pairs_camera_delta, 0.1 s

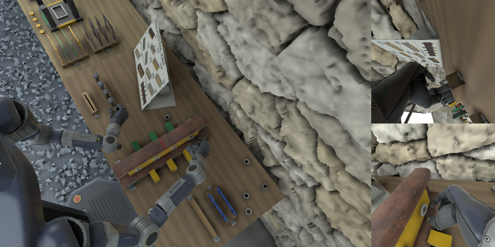R 41 91 1271, -44 -26 86, 83 -48 28, 10, tips 15 29 124, 16 64 125, 6 44 74, -10 40 66, -22 39 60. L -367 -81 1327, -55 -62 55, -83 49 -28, 20, tips 15 -22 125, 15 -71 125, 6 -44 74, -10 -40 66, -21 -39 59. Base. Camera 1286, 7 -40 -91

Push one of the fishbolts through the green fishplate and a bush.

R: position x=+0 y=+0 z=+0 grip=+1 thumb thumb_x=+0 thumb_y=+0 thumb_z=+0 index index_x=+0 index_y=+1 index_z=+0 middle middle_x=+0 middle_y=+0 middle_z=+0 ring ring_x=+0 ring_y=+0 ring_z=-1 little little_x=+0 little_y=+0 little_z=+0 | L: position x=-13 y=-14 z=+11 rotation rx=+0.0 ry=-0.1 rz=+0.0 grip=-11 thumb thumb_x=+1 thumb_y=-6 thumb_z=-1 index index_x=+0 index_y=+5 index_z=+0 middle middle_x=+0 middle_y=-1 middle_z=+0 ring ring_x=+0 ring_y=+0 ring_z=-1 little little_x=+0 little_y=+0 little_z=-1 | base forward=+0 left=+0 turn_left=+0.0
